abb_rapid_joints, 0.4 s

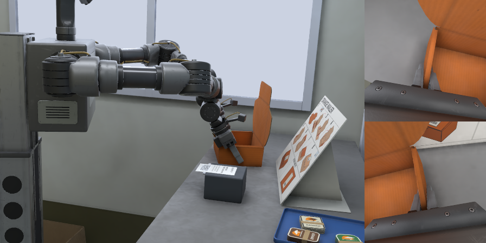R joints 91 1 -105 76 -71 -28 172, 653 -31 27, 54 -6 -84, -11 -99 0, 9. L joints 96 26 -114 89 -50 -21 144, 680 198 31, 53 -6 -84, -11 -99 0, 9. Torso joints 690. Base. Camera 248 -1545 500, 12 97 -22, 99 -12 4
T_ROB_R: MoveAbsJ [91.0,0.5,-105.5,76.4,-70.6,-27.9,171.7], vmax, fine, tool0;
T_ROB_R: g_MoveTo 9.2;
T_ROB_L: MoveAbsJ [95.9,26.3,-113.8,89.2,-50.5,-21.0,143.9], vmax, fine, tool0;
T_ROB_L: g_MoveTo 9.4;
Set_torso [690.4];
Set_base [0.0,0.0,0.0];

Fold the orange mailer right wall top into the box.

T_ROB_R: MoveAbsJ [89.3,0.4,-106.3,73.9,-69.0,-27.6,169.9], vmax, fine, tool0;
T_ROB_R: g_MoveTo 7.3;
T_ROB_L: MoveAbsJ [95.5,26.1,-114.0,88.3,-50.2,-20.5,143.1], vmax, fine, tool0;
T_ROB_L: g_MoveTo 7.9;
Set_torso [688.9];
Set_base [-0.1,0.0,0.0];
